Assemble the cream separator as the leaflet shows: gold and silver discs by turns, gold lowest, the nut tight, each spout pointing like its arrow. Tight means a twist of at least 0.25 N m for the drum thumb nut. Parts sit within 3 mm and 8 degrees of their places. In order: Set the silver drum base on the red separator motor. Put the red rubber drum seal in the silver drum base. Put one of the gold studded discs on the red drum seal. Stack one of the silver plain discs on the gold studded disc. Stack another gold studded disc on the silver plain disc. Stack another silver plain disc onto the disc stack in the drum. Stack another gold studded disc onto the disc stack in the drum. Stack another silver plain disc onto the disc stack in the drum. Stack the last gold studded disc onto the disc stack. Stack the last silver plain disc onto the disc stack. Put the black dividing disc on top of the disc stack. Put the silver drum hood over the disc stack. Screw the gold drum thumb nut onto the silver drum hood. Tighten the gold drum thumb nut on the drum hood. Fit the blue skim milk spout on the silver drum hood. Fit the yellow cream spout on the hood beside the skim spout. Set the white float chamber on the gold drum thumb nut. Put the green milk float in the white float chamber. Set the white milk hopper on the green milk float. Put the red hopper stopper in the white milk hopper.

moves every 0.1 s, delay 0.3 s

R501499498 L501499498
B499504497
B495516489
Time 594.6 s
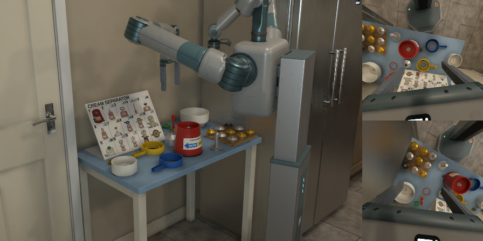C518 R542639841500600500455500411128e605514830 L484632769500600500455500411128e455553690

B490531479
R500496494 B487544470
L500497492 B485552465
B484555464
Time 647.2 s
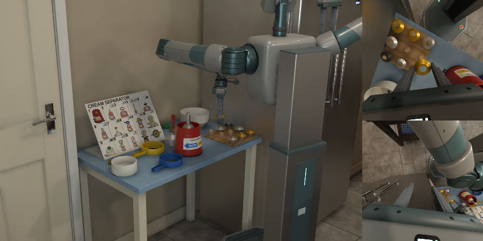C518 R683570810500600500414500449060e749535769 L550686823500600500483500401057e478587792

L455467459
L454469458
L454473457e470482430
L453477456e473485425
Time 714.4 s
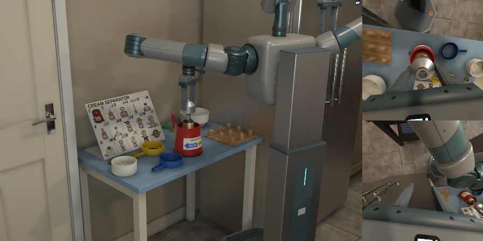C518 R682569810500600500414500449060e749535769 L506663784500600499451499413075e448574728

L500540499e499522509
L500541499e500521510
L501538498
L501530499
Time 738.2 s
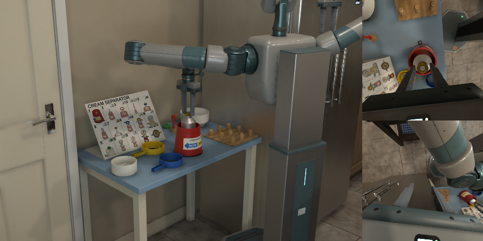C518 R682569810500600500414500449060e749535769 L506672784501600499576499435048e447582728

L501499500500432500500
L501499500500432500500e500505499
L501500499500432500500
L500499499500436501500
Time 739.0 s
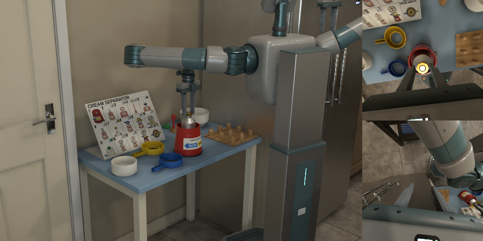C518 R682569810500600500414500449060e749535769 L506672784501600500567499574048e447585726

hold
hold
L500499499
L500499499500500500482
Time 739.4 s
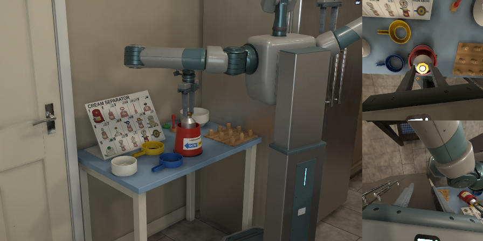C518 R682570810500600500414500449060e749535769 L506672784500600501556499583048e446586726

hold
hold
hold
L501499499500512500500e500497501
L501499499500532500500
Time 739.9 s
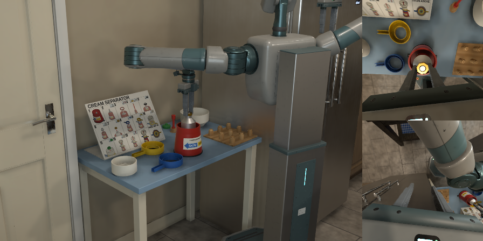C518 R682569810500600500414500449060e749535769 L506672784500600501556499583037e446586726

L501499499500552500504e500492502
L501499499500562500500
L501499499500566500500
L501499498500567500500e501496502
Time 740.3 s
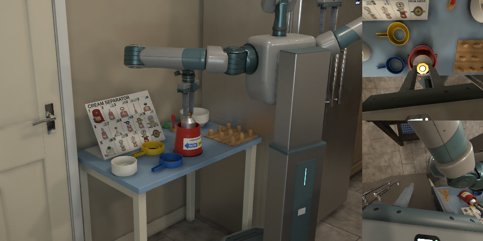C518 R682569810500600500414500449060e749535769 L506672784500600501566499575037e446586726

L500499498500567500500
L500499498500567500500e502493504
L500499498499567500500
L500499499499567500500
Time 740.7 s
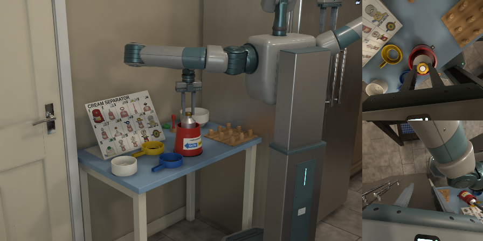C518 R682570810500600500414500449060e749535769 L506672784501600500599499511037e447584727

L500499499499567500500e500494504
L500499498500567500500
L500499498500567500500e502492505
L500499499500567500500
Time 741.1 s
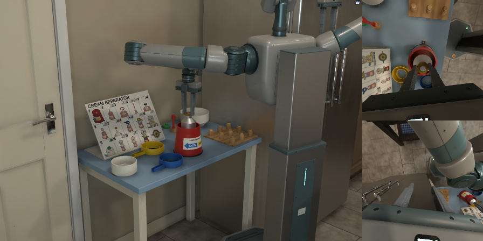C518 R683569810500600500414500449060e749535769 L506672784501600500579499438037e447582728

L500499499500567500500
L500499499500567500500e502493505
L500499499500567500500
L500499499500567500500
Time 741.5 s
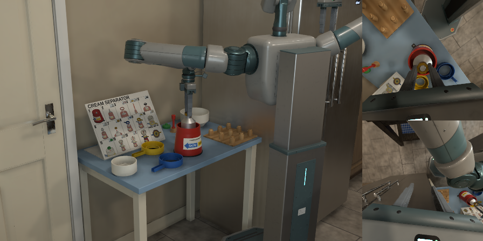C518 R683569810500600500414500449060e749535769 L506672784500600500513499401037e447580729

L500499499500567500500e502494504
L500499499500567500500
L500499499500567500500e502492504
L500499499500567500500
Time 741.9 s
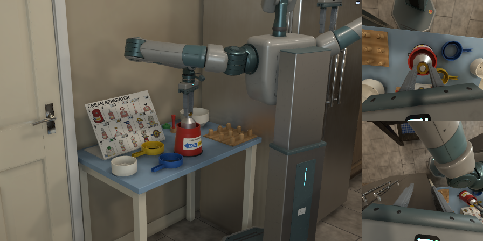C518 R683570810500600500414500449060e749535769 L506672784500600500432500426037e447578730

L500499499500567500500e501492502
L500499499500567500500
L500499499500557500500
L500499499500539500500
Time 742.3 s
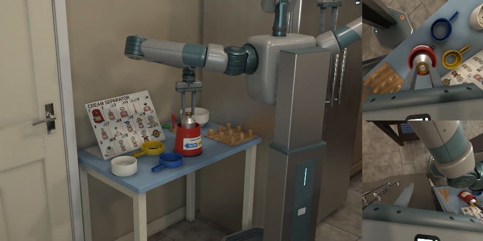C518 R682569810500600500414500449060e749535769 L506672784500600500400500495037e448576730

L500499499500521500511
L500499499500509500500
hold
hold
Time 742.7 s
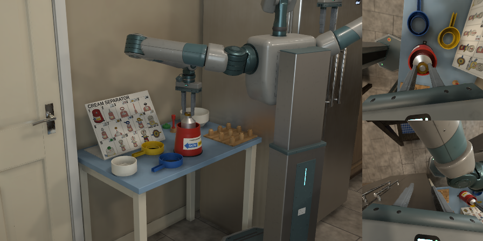C518 R682570810500600500414500449060e749535769 L506672784500600500413500550037e448575730

hold
hold
L501500499500488500500e501497503
L501500499500467500500
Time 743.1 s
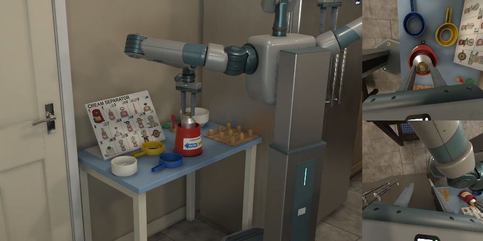C518 R682569810500600500414500449060e749535769 L506672784500600500417500556048e448575730

L501499499500448501500
L500499499500437501500
L500499499500434500500e499506498
L500500499500433500500
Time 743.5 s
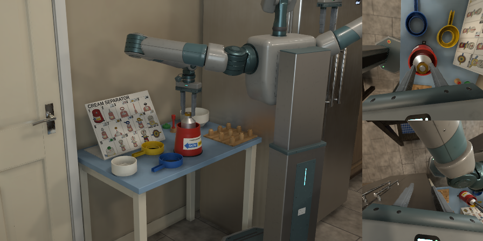C518 R682569810500600500414500449060e749535769 L506672784500600500411500545048e448574731

L500499499500433500500
L501499499500432500500e499506498
L501499499501432500500
L501500499500432500500e499504498
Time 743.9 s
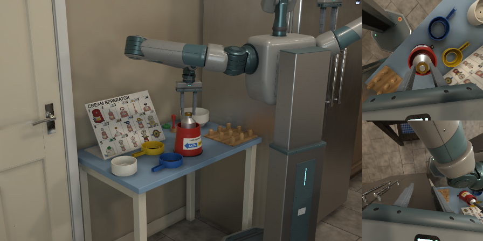C518 R682570810500600500414500449060e749535769 L506672784499600500404499473048e448577730

L501500499500432500500
L500499499500432500500
L500499499500433500500e500504498
L500499499500433500500
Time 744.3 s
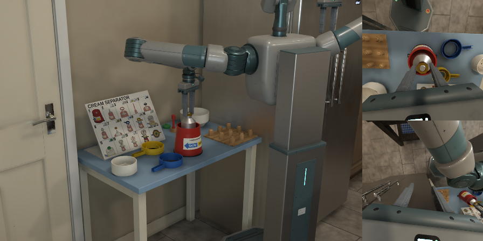C518 R682569810500600500414500449060e749535769 L506672784500600499460499409048e447579730

L501499500500433500500
L501500499500432500500e500505498
L501500499500432501500
L500499499500432501500
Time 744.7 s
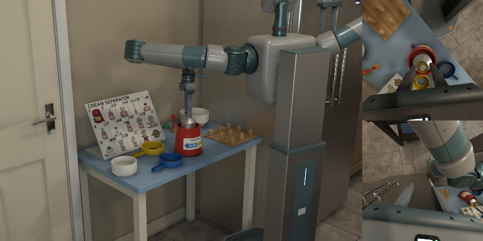C518 R682569810500600500414500449060e749535769 L506672784500600499526499404048e447580729

L501499499500432501500e499505498
L500499499501432500500
L501500499501432500500
L500500499501433500500e501505498
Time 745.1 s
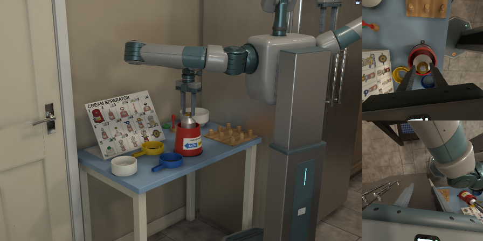C518 R682570810500600500414500449060e749535769 L506672784501600499587499451048e447583728

L500500499500433500500
L500499500500433500500
L501499500500444500500
L501499499500465500500e500502500
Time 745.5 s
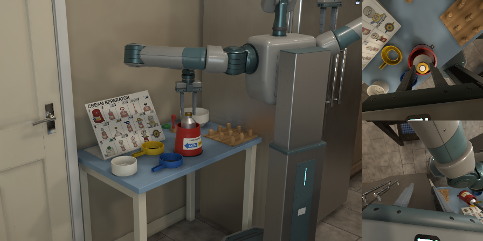C518 R682569809500600500414500449060e749535769 L506672784501600500596499527048e447585727

L500499499500484500500
L500499499
hold
hold
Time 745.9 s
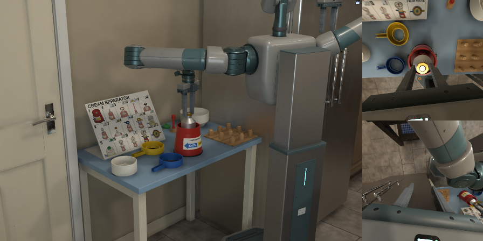C518 R682569810500600500414500449060e749535769 L506672784501600501560499580048e446586726

L500499499500500500482
hold
hold
hold
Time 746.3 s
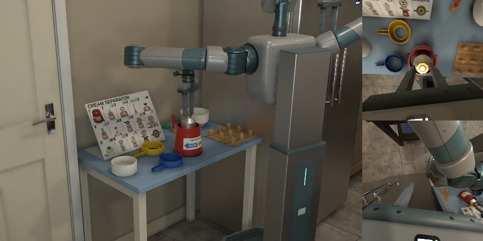C518 R682570810500600500414500449060e749535769 L506672784501600501556499583048e446586726

L501499499500503501490
L501499499500521500490
L501499499500541500490e500495502
L500500499500556500500
L500500499500561500500
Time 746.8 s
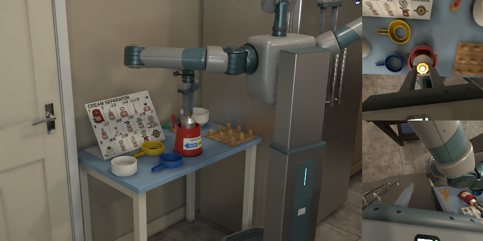C518 R682569810500600500414500449060e749535769 L506672784501600501558499581036e446586726

L500500499500563500500e501496503
L500500499500564500500
L500500499500564500500e500493503
L500500499500564500500
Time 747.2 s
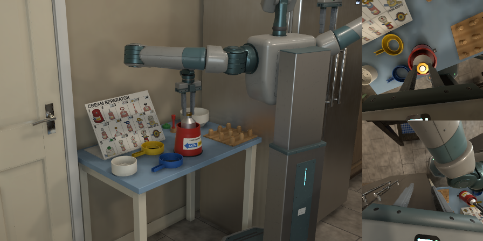C518 R682569810500600500414500449060e749535769 L506672784501600500591499541036e447585727

L500500499500564500500
L500500499500564500500e500493503
L500500499500564500500
L500500499500564500500
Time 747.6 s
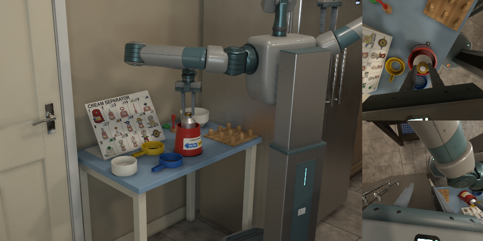C518 R683569810500600500414500449060e749535769 L506672784501600499595499469036e447583728

L500500499500564500500e500495502
L500500499500564500500
L500500499500564500500e500493502
L500500499500564500500
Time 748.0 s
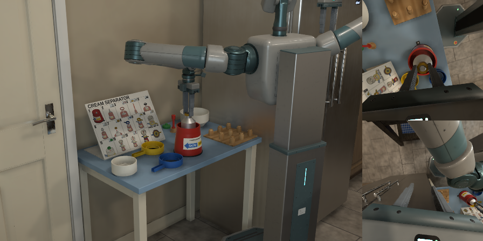C518 R683570810500600500414500449060e749535769 L506672784500600499550499413036e447581729

L500500499500564500500
L500500499500564500500e501494503
L500500499500564500500
L500500499500563500500
